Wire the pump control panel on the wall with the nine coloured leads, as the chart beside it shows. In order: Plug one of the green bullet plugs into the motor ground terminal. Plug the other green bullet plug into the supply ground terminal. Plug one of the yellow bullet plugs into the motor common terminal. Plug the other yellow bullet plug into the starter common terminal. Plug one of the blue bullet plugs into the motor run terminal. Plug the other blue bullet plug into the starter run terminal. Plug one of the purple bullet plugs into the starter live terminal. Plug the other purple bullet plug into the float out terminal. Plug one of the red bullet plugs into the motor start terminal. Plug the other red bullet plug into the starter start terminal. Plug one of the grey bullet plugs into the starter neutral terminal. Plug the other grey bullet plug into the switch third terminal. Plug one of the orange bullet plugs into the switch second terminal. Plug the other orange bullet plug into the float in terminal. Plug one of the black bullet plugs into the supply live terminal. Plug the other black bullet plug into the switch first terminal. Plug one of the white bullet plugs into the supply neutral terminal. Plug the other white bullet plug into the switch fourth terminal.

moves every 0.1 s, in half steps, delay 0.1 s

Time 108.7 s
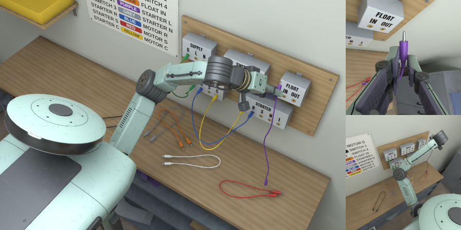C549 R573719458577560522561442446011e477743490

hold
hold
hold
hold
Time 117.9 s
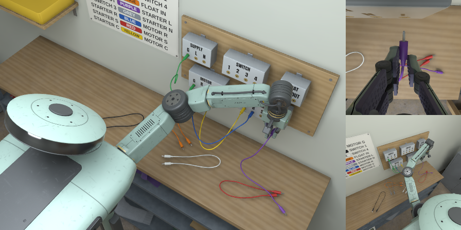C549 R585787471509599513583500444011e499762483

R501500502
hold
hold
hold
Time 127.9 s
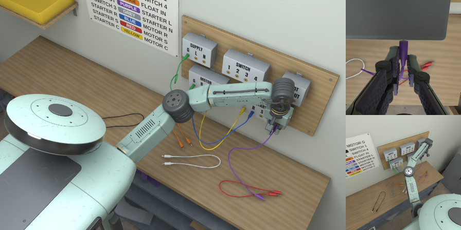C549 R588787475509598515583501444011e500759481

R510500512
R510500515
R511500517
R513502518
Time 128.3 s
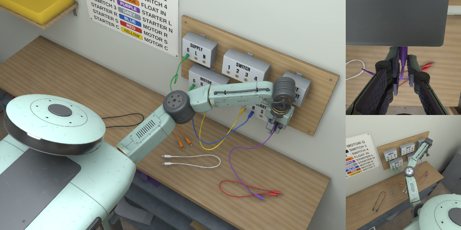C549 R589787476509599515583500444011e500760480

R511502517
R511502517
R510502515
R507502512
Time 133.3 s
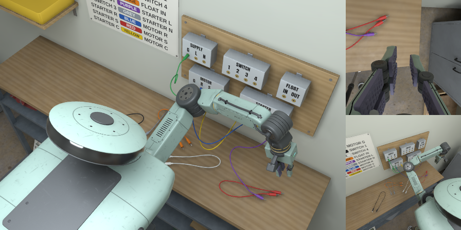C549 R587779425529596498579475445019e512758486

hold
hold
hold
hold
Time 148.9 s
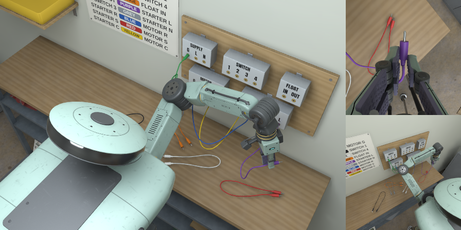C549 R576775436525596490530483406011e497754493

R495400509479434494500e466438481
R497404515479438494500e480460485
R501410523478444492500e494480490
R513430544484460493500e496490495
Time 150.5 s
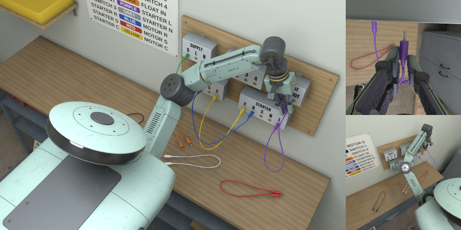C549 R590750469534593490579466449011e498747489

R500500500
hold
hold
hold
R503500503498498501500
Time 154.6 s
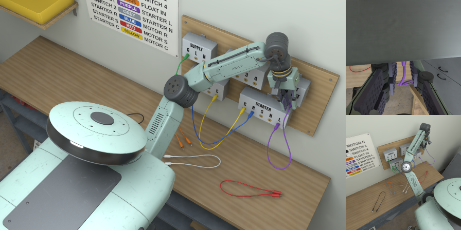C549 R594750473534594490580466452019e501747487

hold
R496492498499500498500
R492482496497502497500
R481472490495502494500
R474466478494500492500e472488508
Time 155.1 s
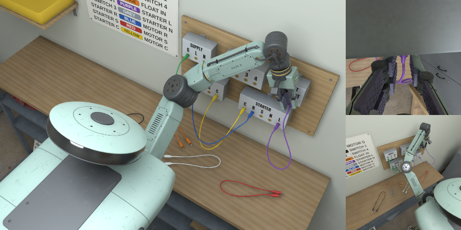C549 R592747473535593488579464451019e500747488

R463470456495502494500e468488509
R455476428498504494500e469492510
R453486406499506496500e475494508
R450494391502508499512e483490501
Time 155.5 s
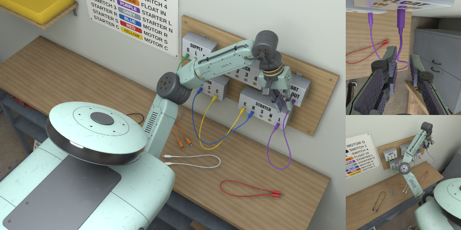C549 R584741461540590485577458451019e493745490

R449504386504512502500e493488495
R449516386507516505500e502488490
R451540395512524508500e512494490
R454562408519534510500
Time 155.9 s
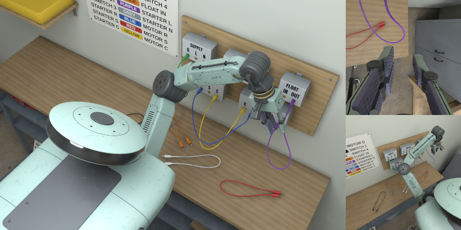C549 R573743437537592486572462442031e493742488

R459580420520542512500
R462594427522546513500
R472606445520546515500
R484614466517546514500e538540505
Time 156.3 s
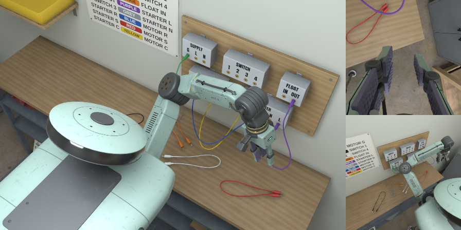C549 R564761420526596492553478418031e500747488

R493624482516548516500e536552509
R498626491514546514500e536560512
R501626492510546512500e533566511
R501626492509546511500
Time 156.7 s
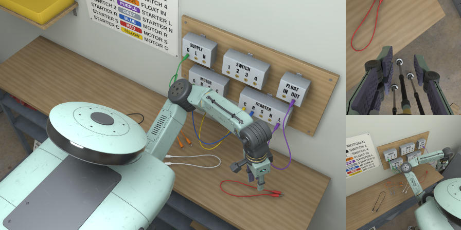C549 R563788417514599496523493403031e508760490

R502624496508544509500
R504620502506542508500
R510616512504536507500e511562509
R516608523504526507500
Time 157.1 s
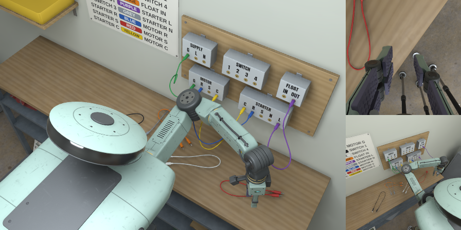C549 R564815416506600498490499400031e512775492

R521598534504520505500
R526584543503516503500
R532560554501510502500
R537538560500504500500e482520515
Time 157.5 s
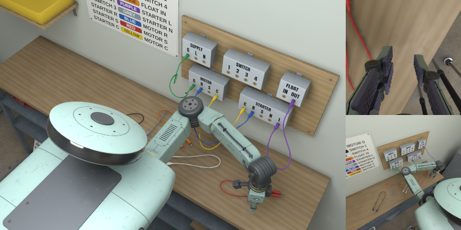C549 R569836424501600500476500403031e511786495

R538518564500502500500e482506513
R542506569e483504511
R541504567e488502507
R539504562
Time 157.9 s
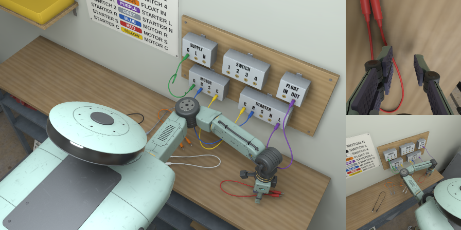C549 R577839438501600499474500403031e508787497

R530502548
R519502531
R510502515
R504500505
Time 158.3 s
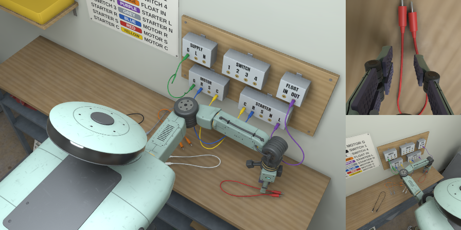C549 R583840447501600499474500403031e507788497

hold
hold
hold
hold
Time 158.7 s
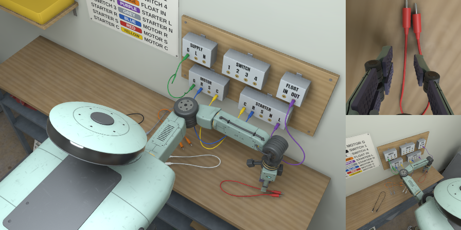C549 R583840448502600500474500403031e507788497

R500504500500500500486
R500508500
R500514497500498500500
R500518497
R502520499
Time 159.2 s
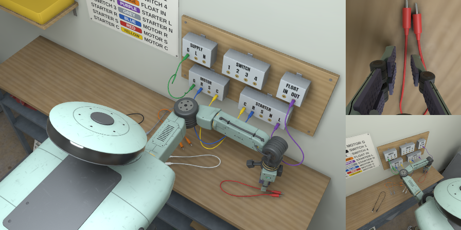C549 R583842447501600500475500403017e507789497

R503520500500498500504
R507518496
R510512494
R516506491
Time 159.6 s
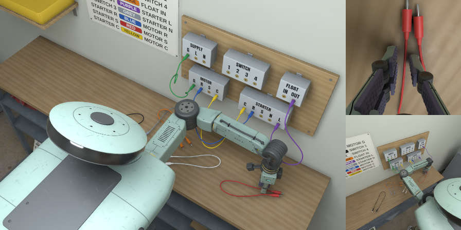C549 R584846447501600500476500403021e509791496

R521502490e518494490
R525500489
R524500491500500497500
R523500493499500493500
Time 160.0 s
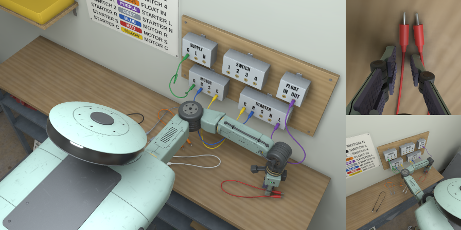C549 R589847445501600500476500403021e513791494

R520498496497500487500
R514498498496500485500
R510500499495500488500
R506500500496500493500
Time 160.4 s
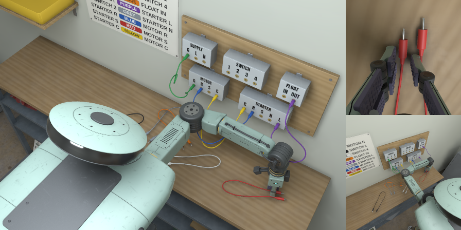C549 R592846444510600498476500403021e511792495

hold
hold
hold
R500502500500500500479
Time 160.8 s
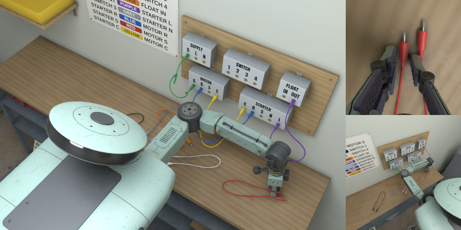C549 R593846444512599497476500403021e510793495

hold
hold
hold
R500502500
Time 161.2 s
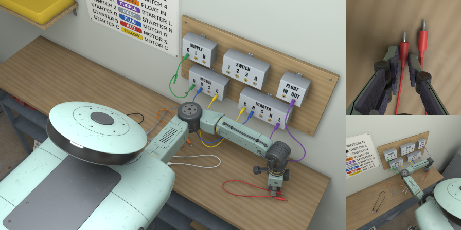C549 R593846444512599497476500403012e510793495

hold
hold
hold
hold
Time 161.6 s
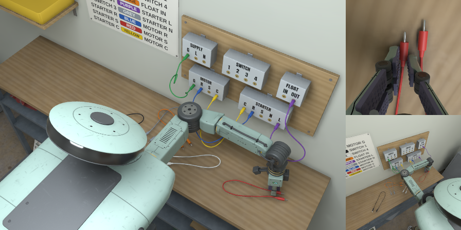C549 R593846444512599497476500403011e510793495

hold
R497492497
R492484494
R480474483
R466470469e491476505
R449470454500498500500e491476505
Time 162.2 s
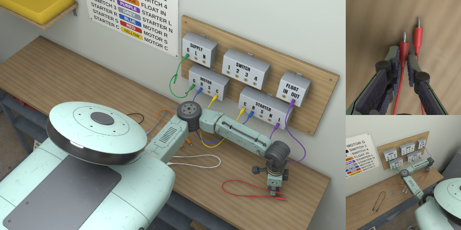C549 R590842441512599497476500403011e509790496

R435472448501492502500
R425466451501480502500
R421460459500466503500
R420448473500456503500e481460508
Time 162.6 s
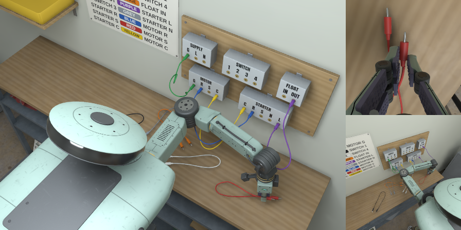C549 R575835431513599499487501401011e506785498

R419440484500450503500e474450509
R426434505500448503500e463448512
R433428525501446502500
R438424542501446502500
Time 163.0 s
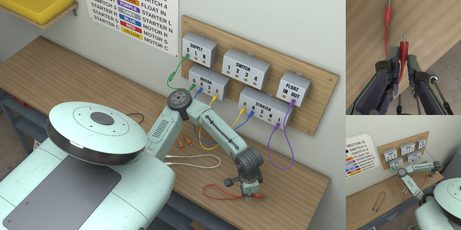C549 R559822430512599504524501403011e498774500

R440424550502446499500
R443424553502446499500
R441422555502444499500
R441422555502448499500
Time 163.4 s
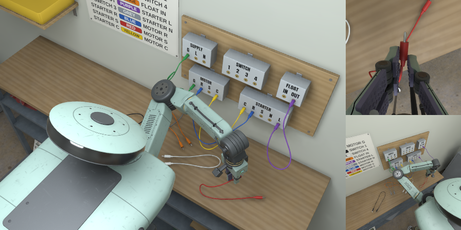C549 R546805440511599509560501420011e482765503

R444426558503454497500
R449436564503464497500e402456496
R452448567502476499500e394460492
R454454570500486500500e404480495
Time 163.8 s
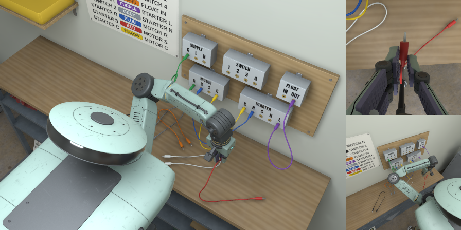C549 R534791453510599514581500441011e462756503

R458460572e407484489
R460462573500496500500e416492487
R457462573e419492482
R457462573503496500500e422490479
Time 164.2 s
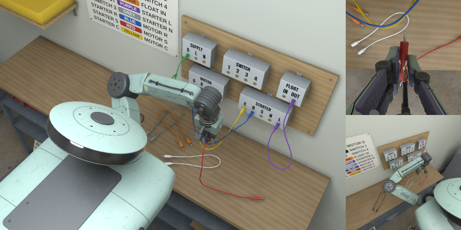C549 R525782468510599514584499445011e443755500

R461468572503496500500e438494482
R470478573501496502500e446492480
R480492572e456494482
R491506573e472510495
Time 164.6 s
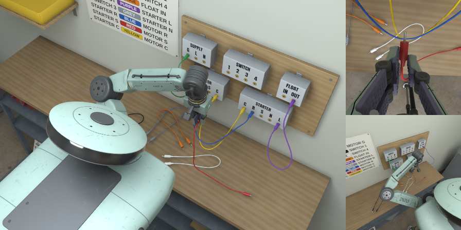C549 R517776484509599514585500447011e431753496

R499516577502498499500e485520504
R506524573e486504496
R513526568e489496493
R517528561e503504503
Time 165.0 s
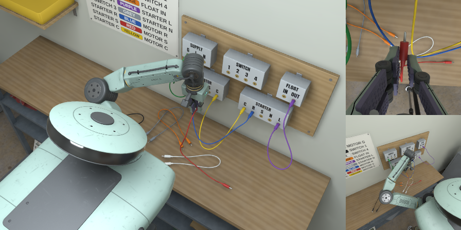C549 R517780500509599514585500448011e429755496

R521530559e512514511
R523526549e516514513
R521520540
R516512528
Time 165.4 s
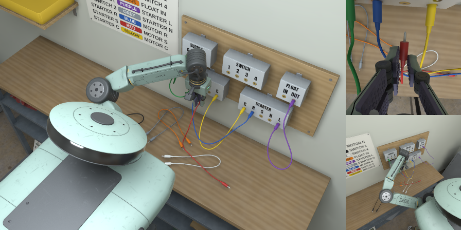C549 R521786511509599514585500448011e432758498

R510506518
R505502509
hold
hold
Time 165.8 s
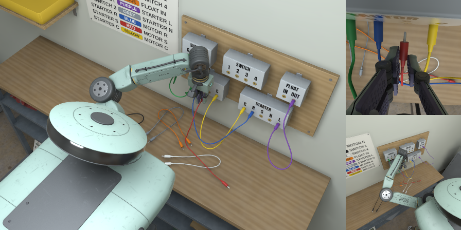C549 R523787515509598515585500448011e433759499

hold
hold
hold
hold
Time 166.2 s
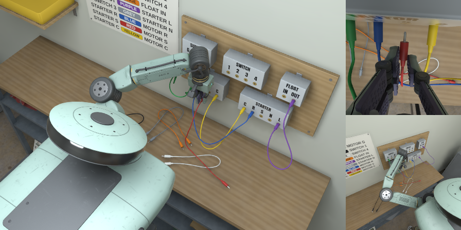C549 R523787515509598515585500448011e433759499

R501500502
R504498505500498500500
R505498506
R506500508502498499500
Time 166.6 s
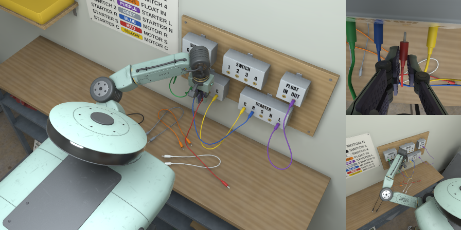C549 R524787516509598515586500449011e434758499

R508500509
R508500509
R508500509
R506500510
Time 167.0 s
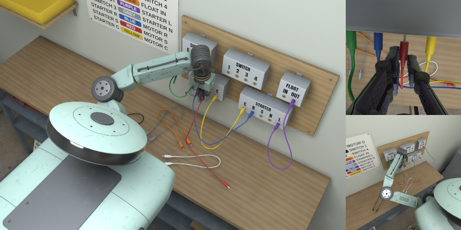C549 R525787517509598515586500449011e435758500

R506500510
R507500512
R507500512
R510500515503500497500
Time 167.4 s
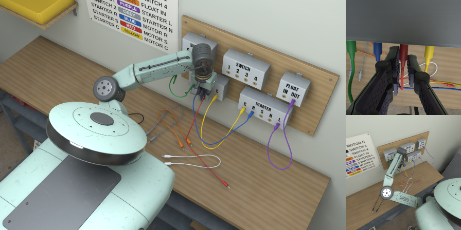C549 R526787518509599515586500449011e437759500

R510502518
R511502519
R510502518
R510502518
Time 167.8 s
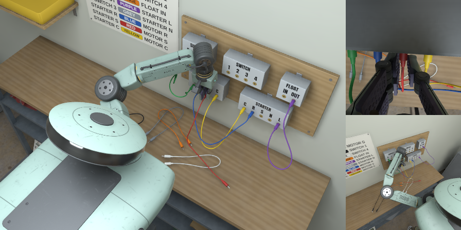C549 R527787520509599514586500449011e438759501

hold
R509504514
R505504509
R504504507e492494496
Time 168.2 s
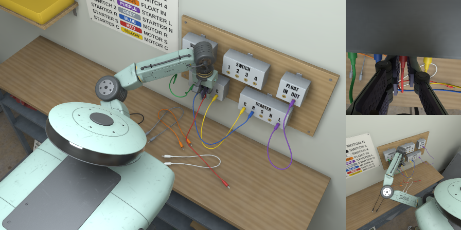C549 R527787520509599515586500449011e438759501

R502502506
hold
hold
R501502504
R500502500
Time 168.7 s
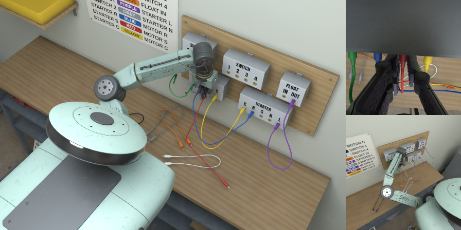C549 R527787520509598515586500449011e437758500

hold
R499502498500498500510
R499502498500500500508
hold
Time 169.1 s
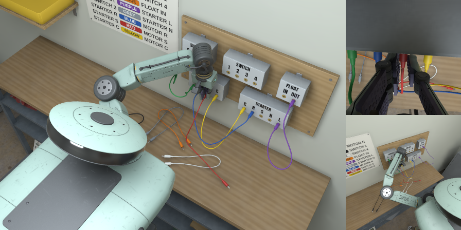C549 R527787520510598516586499449013e436758500

hold
hold
hold
R490492488
